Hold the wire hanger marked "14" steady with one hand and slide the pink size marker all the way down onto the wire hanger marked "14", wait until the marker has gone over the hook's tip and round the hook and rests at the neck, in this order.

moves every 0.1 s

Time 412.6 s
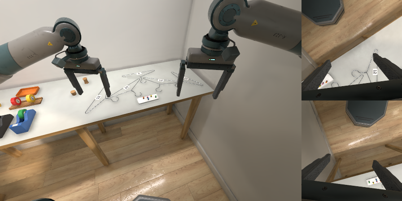C545 R548585334500600500401500511128e626536308 L437601354500600500401500511128e368557310

R501499499 L501499499
B501503498
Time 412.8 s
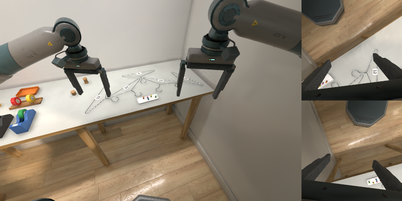C545 R548585334500600500401500511128e626536308 L437601354500600500401500511128e368557310

B505510494
B511520487
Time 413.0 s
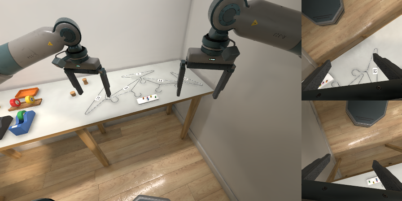C545 R548585334500600500401500511128e625536308 L437601354500600500401500511128e367557311

B516530481
B521539475
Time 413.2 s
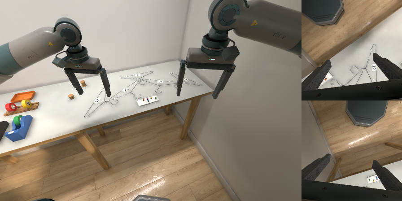C545 R548585335500600500401500511128e626536308 L437601354500600500401500511128e368557309

B525546471
B529552467
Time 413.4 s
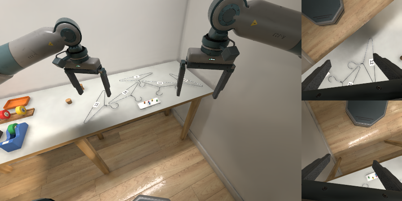C545 R548585335500600500401500511128e627536308 L437601354500600500401500511128e369557308

B531556464
B532558462
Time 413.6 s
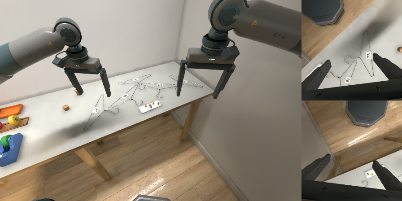C545 R548585334500600500401500511128e628536308 L437601354500600500401500511128e369557307

L500499499 B533559461
B533558462
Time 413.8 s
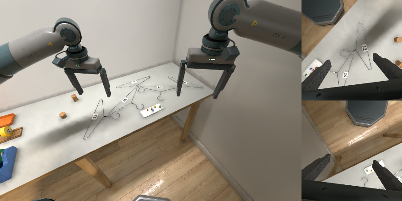C545 R548585334500600500401500511128e626536308 L437601354500600500401500511128e368557311

B531556464
B528551467
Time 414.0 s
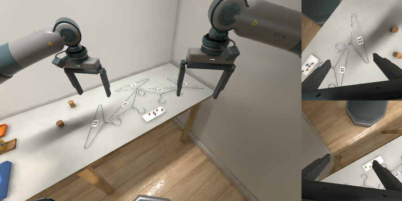C546 R548585334500600500401500511128e628536307 L437601354500600499401500511128e370557307

B524545471
R502499497 B520537476
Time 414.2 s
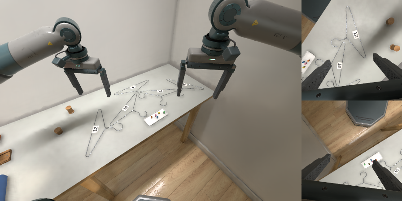C546 R548585334500600500401500511128e628536307 L437601354500600499401500511128e370557308

B515529481
B510519487
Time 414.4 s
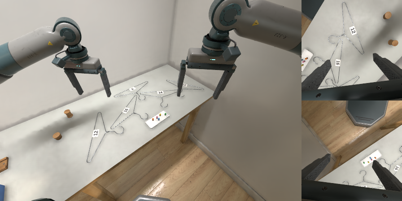C546 R548585334500600500401500511128e628536307 L438601354500600499401500511128e369557309

B505509494
hold
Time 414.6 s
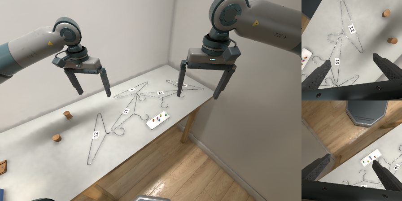C546 R548585334500600500401500511128e627536307 L438601353500600499401500511128e369557310

hold
hold
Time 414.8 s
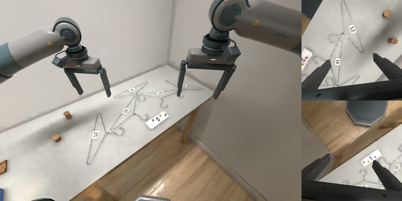C545 R548585334500600500401500511128e626536308 L437601354500600500401500511128e367557311

hold
hold
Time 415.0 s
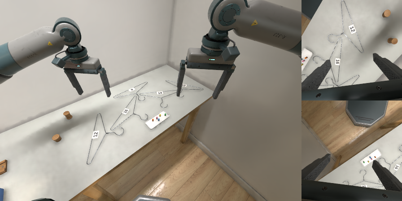C545 R548585334500600500401500511128e626536308 L437601354500600500401500511128e368557311

hold
hold
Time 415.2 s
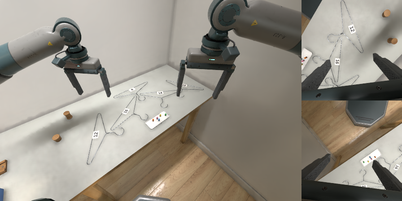C545 R548585334500600500401500511128e626536308 L437601354500600500401500511128e368557310

hold
R498504500498506501460e498495500 L506501504499495500460e506496506
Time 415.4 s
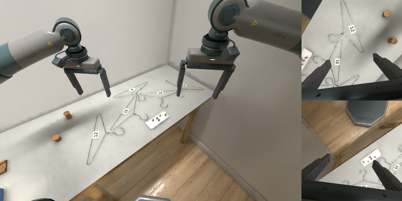C545 R548585334500600500401500511127e626536308 L437601354500600500401500510128e368557311

R495509501496512501460e497492500 L512505511498490500460e512492512
R492515503493521502460e494496503 L519509519497483500460e521493520
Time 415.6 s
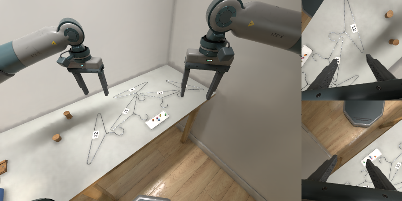C545 R547587335499600497402500519088e626534308 L439602356500600498400500504083e369556312

R490519504491527503460 L524511524496479500460
R488522506490532504460 L529513529495474500460
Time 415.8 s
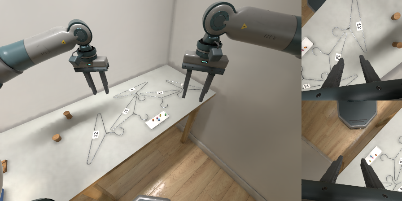C545 R545589335498600493405500531055e625535308 L442604360501600496400500494048e373555316

R487524506489534506461 L533515532494471499468
R486526505489535507500 L535517534494468498500
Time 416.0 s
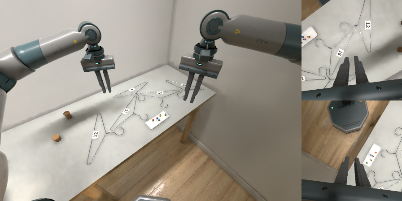C545 R542594337491599486416500554016e624538309 L449607367502600491404500472016e379556321

R486526505490536509500 L536517535495468498500
R485526505492536509500 L535517535495468497500
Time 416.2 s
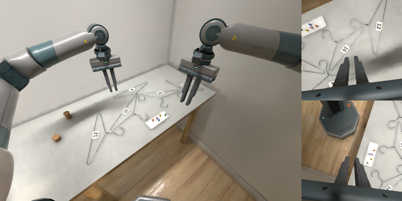C546 R539599338483597483430500571016e625542309 L455610373506599488411499454016e386558325

R485525505493536510500 L535517535496468497500
R485525506494536511500 L535517536496467496500
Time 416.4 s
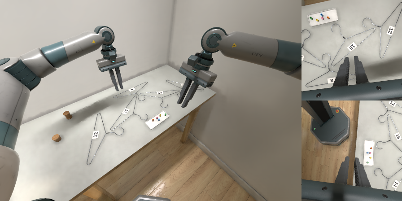C546 R537604339474595483447500585016e627546308 L461613379510599486422499438016e392559329

R485525506495536512500 L535517536496467495500
R486526506496536513500 L536517536497468495500
